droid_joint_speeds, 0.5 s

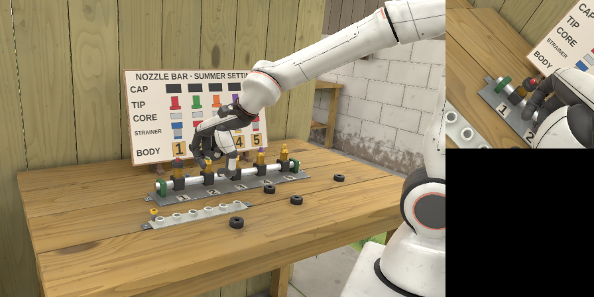R joints -4 -7 126 -36 31 32, 575 4 110, 3 -2 -100, 97 -26 3, 27, tips 23 33 155, 24 101 156, 9 62 105, -14 58 94, -30 55 85. Torso joints 426. Base. Camera 77 825 467, 48 -83 -29, -86 -51 5

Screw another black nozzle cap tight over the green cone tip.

[0.20, -0.13, 0.22, 1.35, -0.22, -1.79, 0.80, 0.000, 0.000, 0.000, 0.000, 0.000, 0.000, 0.000, 0.000, 0.000, 0.000, 0.000, 0.000, 0.000, 0.000, 0.000, 0.000, 0.000, 0.000, 0.000]
